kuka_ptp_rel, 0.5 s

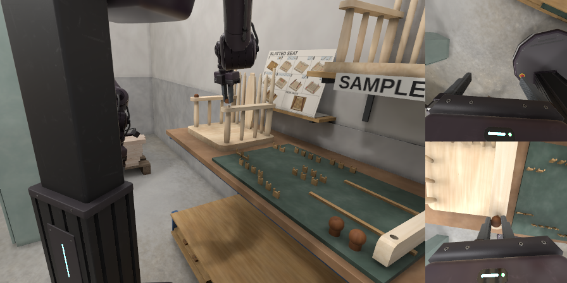R joints 34 -8 -24 63 -16 -90 63, 603 -17 1002, 16 -6 -99, -36 -93 0, 22. L joints 44 43 -124 93 -33 -44 119, 187 270 758, -1 23 -97, -29 -93 -21, 110. Torso joints 925. Base. Camera -380 -408 1162, 86 40 -32, 43 -90 3

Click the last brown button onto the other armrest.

R: PTP_REL {A1 -0.29, A2 0.14, A3 0.12, A4 0.51, A5 -0.09, A6 -0.19, A7 -0.05}
R: GRIP(0.0)
